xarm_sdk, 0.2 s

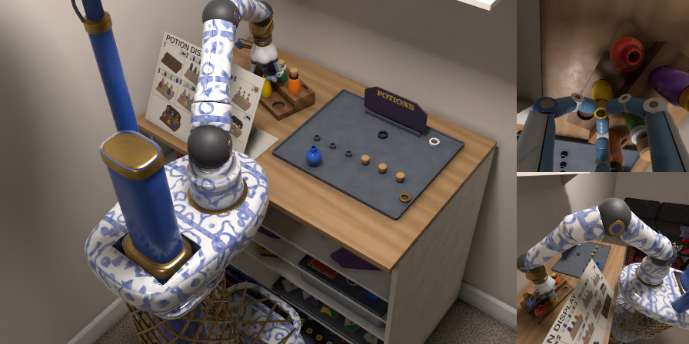R 564 257 82, 1 1 -100, 95 -30 1, 13, tips 0 -17 132, 11 6 132, -12 7 132. Base. Camera -722 -920 1409, 50 49 -71, 64 -76 -7
arm.set_servo_cartesian([563.7, 256.7, 81.9, 179.5, -0.6, 72.6])
arm.set_gripper_position(79)
arm.move_thumb(0.0, -17.0, 131.9)
arm.move_index(11.4, 6.0, 131.8)
arm.move_middle(-12.2, 6.7, 132.2)
base.move(0.0, 0.0, 0.0)

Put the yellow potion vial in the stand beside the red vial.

arm.set_servo_cartesian([563.9, 257.0, 76.8, 179.4, -0.6, 72.6])
arm.set_gripper_position(0)
arm.move_thumb(0.0, -9.6, 127.2)
arm.move_index(2.1, 1.3, 124.9)
arm.move_middle(-2.2, -1.3, 124.2)
base.move(0.1, 0.1, 0.0)
